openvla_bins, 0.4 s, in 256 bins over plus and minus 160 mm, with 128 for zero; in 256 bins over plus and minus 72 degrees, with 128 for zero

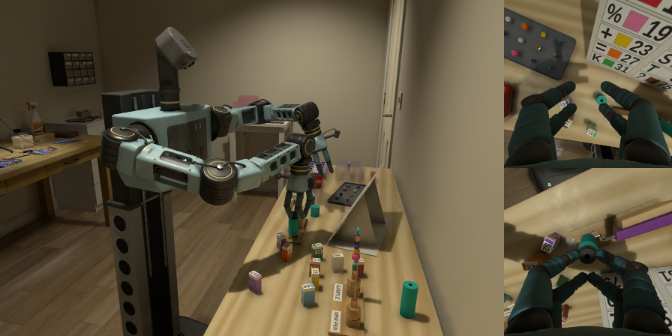R 147 142 1190, 1 96 29, 57 -24 79, 20, tips 19 -19 131, 19 18 131, -19 6 127, -19 -8 128. L 272 4 1398, 35 91 23, -10 29 -95, 34, tips 19 25 131, 19 -25 131, -19 -25 131, -19 25 131. Base. Camera 575, -1 -96 -28

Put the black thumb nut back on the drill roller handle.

130 126 139 127 55 106 77 128 122 128 128 133 128 128 140 131 128 117 131 128 128 128 128 128 128 77 128 128 128 128 128 128 128 128 128 128 128 128 128 128 128
